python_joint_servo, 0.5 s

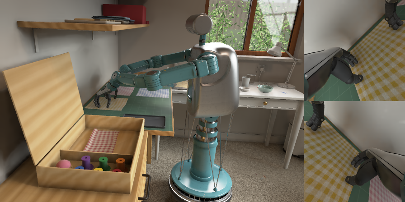R joints 86 12 -88 57 47 -58 58, 695 -83 15, 0 0 -100, 100 -1 0, 42, tips 15 18 124, 24 74 125, 7 75 125. L joints 83 15 -81 58 45 -58 52, 698 106 15, 0 0 -100, -100 2 0, 40, tips 15 -19 124, 24 -75 125, 6 -75 125. Torso joints 237. Base. Camera 317 1465 532, 5 -94 -32, -100 -7 4
right.servo_j([1.497, 0.206, -1.530, 0.997, 0.815, -1.016, 1.012])
right.gripper.move(0.042)
right.move_thumb(0.015, 0.018, 0.124)
right.move_index(0.024, 0.074, 0.125)
right.move_middle(0.007, 0.075, 0.125)
left.servo_j([1.444, 0.260, -1.415, 1.017, 0.779, -1.016, 0.900])
left.gripper.move(0.040)
left.move_thumb(0.015, -0.019, 0.124)
left.move_index(0.024, -0.075, 0.125)
left.move_middle(0.006, -0.075, 0.125)
torso.move(0.237)
base.move(0.000, 0.000, 0.000)

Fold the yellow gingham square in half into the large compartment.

right.servo_j([1.497, 0.205, -1.530, 0.993, 0.816, -1.014, 1.010])
right.gripper.move(0.027)
right.move_thumb(0.015, 0.025, 0.124)
right.move_index(0.024, 0.065, 0.125)
right.move_middle(0.007, 0.066, 0.125)
left.servo_j([1.444, 0.258, -1.415, 1.014, 0.780, -1.015, 0.898])
left.gripper.move(0.024)
left.move_thumb(0.015, -0.027, 0.125)
left.move_index(0.024, -0.065, 0.126)
left.move_middle(0.006, -0.065, 0.125)
